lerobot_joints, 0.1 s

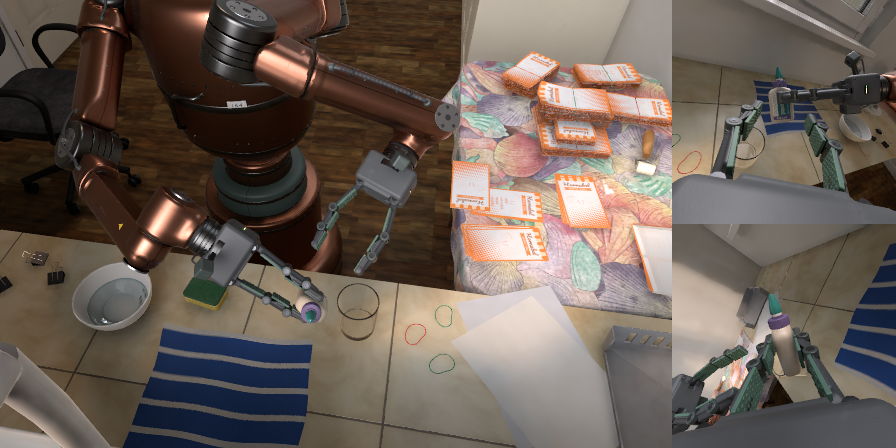R joints 74 8 -42 56 -96 45 4, 692 317 184, 21 87 -45, 63 -47 -61, 30. L joints 121 12 127 120 -49 -109 60, 603 365 221, 82 -40 -41, -38 -91 14, 75. Torso joints 274. Camera 1136 456 925, -64 -12 -76, -17 99 -1
{"right_j1.pos": 74.5, "right_j2.pos": 7.7, "right_j3.pos": -41.7, "right_j4.pos": 55.8, "right_j5.pos": -95.9, "right_j6.pos": 45.1, "right_j7.pos": 4.0, "right_grip.pos": 22, "left_j1.pos": 121.4, "left_j2.pos": 12.2, "left_j3.pos": 126.8, "left_j4.pos": 119.5, "left_j5.pos": -49.2, "left_j6.pos": -108.9, "left_j7.pos": 60.1, "left_grip.pos": 54, "t1.pos": 273.8}

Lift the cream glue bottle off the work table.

{"right_j1.pos": 71.1, "right_j2.pos": 9.7, "right_j3.pos": -41.0, "right_j4.pos": 60.2, "right_j5.pos": -93.7, "right_j6.pos": 45.2, "right_j7.pos": -9.1, "right_grip.pos": 21, "left_j1.pos": 123.8, "left_j2.pos": 8.2, "left_j3.pos": 124.2, "left_j4.pos": 119.5, "left_j5.pos": -54.4, "left_j6.pos": -105.9, "left_j7.pos": 53.9, "left_grip.pos": 32, "t1.pos": 272.8}
